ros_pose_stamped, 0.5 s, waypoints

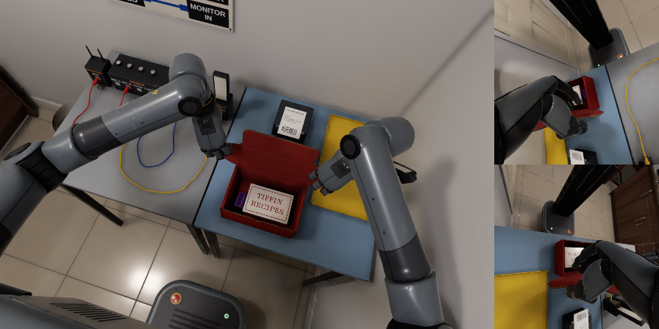R 544 -283 259, 42 -10 -90, -69 62 -39, 35, tips 17 21 123, 26 73 124, 6 73 124, -15 73 121. L 556 36 260, 45 -5 -89, 80 47 37, 36, tips 17 -21 123, 26 -73 124, 6 -73 124, -15 -74 121. Base. Camera 196 -134 950, 41 9 -91, 30 -95 4
right_pose: {position: {x: 0.5444, y: -0.2835, z: 0.2595}, orientation: {x: -0.417, y: 0.882, z: -0.137, w: 0.172}}
right_gripper: {position: 0.0354}
right_thumb: {thumb_x: 0.0170, thumb_y: 0.0209, thumb_z: 0.1234}
right_index: {index_x: 0.0259, index_y: 0.0727, index_z: 0.1243}
right_middle: {middle_x: 0.0056, middle_y: 0.0728, middle_z: 0.1241}
right_ring: {ring_x: -0.0149, ring_y: 0.0731, ring_z: 0.1211}
left_pose: {position: {x: 0.5555, y: 0.0364, z: 0.2601}, orientation: {x: 0.506, y: 0.831, z: 0.096, w: 0.210}}
left_gripper: {position: 0.0359}
left_thumb: {thumb_x: 0.0170, thumb_y: -0.0205, thumb_z: 0.1234}
left_index: {index_x: 0.0259, index_y: -0.0727, index_z: 0.1245}
left_middle: {middle_x: 0.0056, middle_y: -0.0733, middle_z: 0.1243}
left_ring: {ring_x: -0.0150, ring_y: -0.0736, ring_z: 0.1212}
base: {forward: 0.0000, left: 0.0000, turn_left: 0.000}

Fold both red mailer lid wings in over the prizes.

right_pose: {position: {x: 0.5727, y: -0.2850, z: 0.2462}, orientation: {x: -0.650, y: 0.704, z: -0.094, w: 0.270}}
right_gripper: {position: 0.0362}
right_thumb: {thumb_x: 0.0172, thumb_y: 0.0211, thumb_z: 0.1233}
right_index: {index_x: 0.0257, index_y: 0.0729, index_z: 0.1243}
right_middle: {middle_x: 0.0056, middle_y: 0.0729, middle_z: 0.1240}
right_ring: {ring_x: -0.0152, ring_y: 0.0730, ring_z: 0.1211}
left_pose: {position: {x: 0.5701, y: 0.0242, z: 0.2453}, orientation: {x: 0.645, y: 0.708, z: 0.093, w: 0.270}}
left_gripper: {position: 0.0358}
left_thumb: {thumb_x: 0.0170, thumb_y: -0.0202, thumb_z: 0.1235}
left_index: {index_x: 0.0257, index_y: -0.0728, index_z: 0.1244}
left_middle: {middle_x: 0.0056, middle_y: -0.0734, middle_z: 0.1241}
left_ring: {ring_x: -0.0153, ring_y: -0.0735, ring_z: 0.1212}
base: {forward: -0.0001, left: 0.0000, turn_left: 0.000}
